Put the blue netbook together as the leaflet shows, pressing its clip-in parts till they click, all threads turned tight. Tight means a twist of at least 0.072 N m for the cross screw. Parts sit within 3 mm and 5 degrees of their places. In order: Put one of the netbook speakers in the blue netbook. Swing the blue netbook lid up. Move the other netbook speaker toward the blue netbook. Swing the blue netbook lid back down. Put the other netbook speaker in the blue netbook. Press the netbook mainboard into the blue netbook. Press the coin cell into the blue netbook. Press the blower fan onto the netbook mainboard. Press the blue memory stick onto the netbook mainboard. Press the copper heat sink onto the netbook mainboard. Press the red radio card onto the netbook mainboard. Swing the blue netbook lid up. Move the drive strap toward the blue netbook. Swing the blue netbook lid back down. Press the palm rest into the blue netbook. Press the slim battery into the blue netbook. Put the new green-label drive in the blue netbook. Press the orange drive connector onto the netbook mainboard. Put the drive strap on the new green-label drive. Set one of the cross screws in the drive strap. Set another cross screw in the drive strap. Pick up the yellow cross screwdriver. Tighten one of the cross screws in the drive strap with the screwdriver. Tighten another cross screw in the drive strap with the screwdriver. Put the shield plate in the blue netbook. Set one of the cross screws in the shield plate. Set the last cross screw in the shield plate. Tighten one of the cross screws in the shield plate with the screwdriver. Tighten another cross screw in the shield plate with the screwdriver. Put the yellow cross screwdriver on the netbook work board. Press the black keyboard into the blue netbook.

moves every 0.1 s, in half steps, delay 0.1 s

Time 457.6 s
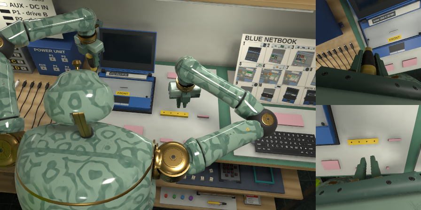C553 R529721414500600505599500510013e587683371 L439707456500600500591500458029e381649413

L504498501500394500500e500504500
L504498499502396499500e499506503
L500500500501398497500e501500502
L500498500501404497500e502496499
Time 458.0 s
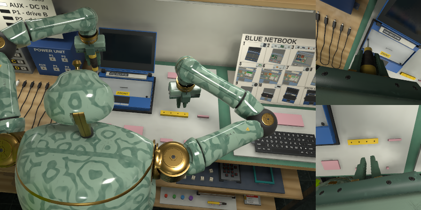C553 R529721414500600505599500510013e587683371 L440708456499600500597501524029e381650413

L503498501500420500500e506498500
L502504499500452500500e499508504
L500510500500488500500
L499508498500532500500
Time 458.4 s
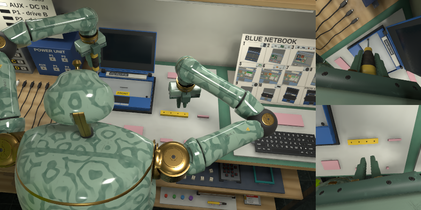C553 R529721414500600505599500510013e587683371 L440708456500600500576501566029e382650413

L499506498500566500500
L496504499499590498500
L495504497499602498500
L497504497500608500500
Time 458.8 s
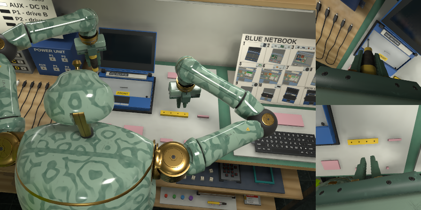C553 R529721414500600505599500510013e587683371 L440708456500600500598500521029e380654416

L497504499500610500500
L498504501498610501500
L498504501498610501500
L494504500499610498500
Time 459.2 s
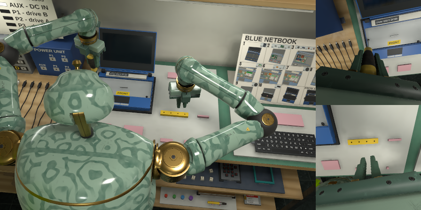C553 R529721414500600505599500510013e587683371 L439708456499600500584501445029e377662419

L494504500499610498500
L497504503498610501500
L501504502499610503500
L497504503500610500500
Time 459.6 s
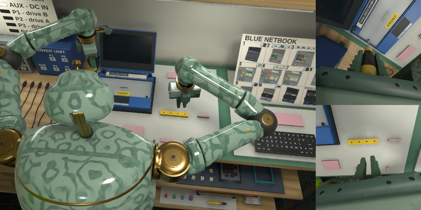C553 R529721414500600505599500510013e587683371 L439708456500600500519500402029e377670421

L498504501500610500500
L499504503500610500500
L501504502501612502500e506518505
L499504503500610500500e503502501
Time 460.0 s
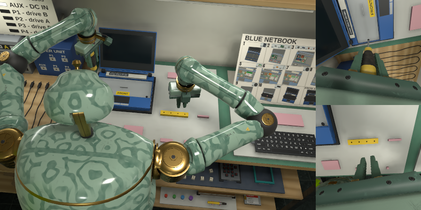C553 R529721414500600505599500510013e587683371 L438708457500600500444500417029e378677423

L499504503500610500500e503500501
L503504503499610503500e504504501
L503504503499612503500e509504503
L504504501501612502500e507502502
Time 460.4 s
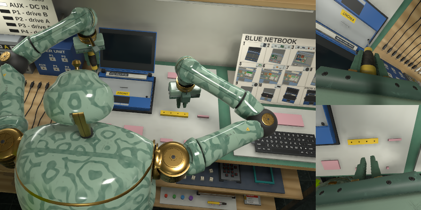C553 R529721414500600505599500510013e587683371 L439708457500600499400500493029e379677424

L501504497502610499500e501504502
L503504501500610500500e500504500
L500504500500608500500e501504502
L504504499501600502500e503508501
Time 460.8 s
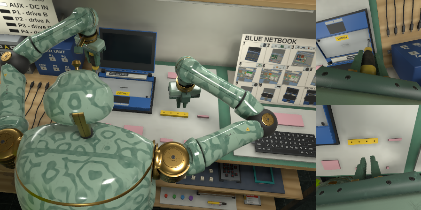C553 R529721414500600505599500510013e587683371 L440708457500600499419501558029e380678424

L499504498502584499500e501504502
L500504500500552500500
hold
hold
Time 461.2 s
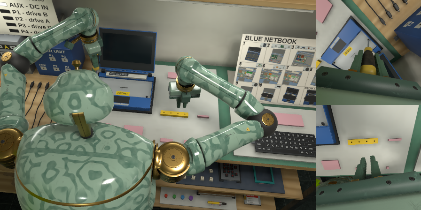C553 R529721414500600505599500510013e587683371 L440709457500600499456501590029e380678424

hold
L498498501502486499500
L498494501502468499500
L498492501502446499500
